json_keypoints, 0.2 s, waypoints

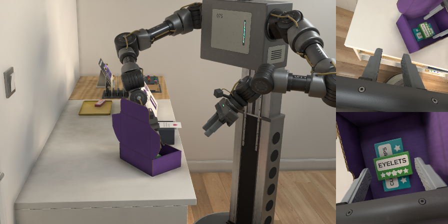R 518 -52 59, 0 39 -92, 100 0 0, 77. L 464 211 204, 47 -47 -75, -58 -80 14, 34. Base. Camera 1521 1223 745, -62 -72 -31, -76 65 1
{"right": {"points": [518.0, -98.7, 169.2, 469.4, -51.8, 58.7, 566.7, -51.9, 58.7]}, "left": {"points": [408.2, 266.8, 293.9, 448.3, 188.8, 207.6, 479.9, 232.5, 200.0]}, "base": [0.0, 0.0, 0.000]}

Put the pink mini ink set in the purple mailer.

{"right": {"points": [513.0, -120.8, 209.0, 464.1, -73.2, 99.0, 561.3, -73.9, 98.4]}, "left": {"points": [408.0, 265.5, 294.3, 448.6, 188.5, 207.3, 479.6, 232.5, 199.8]}, "base": [0.0, 0.0, -0.001]}
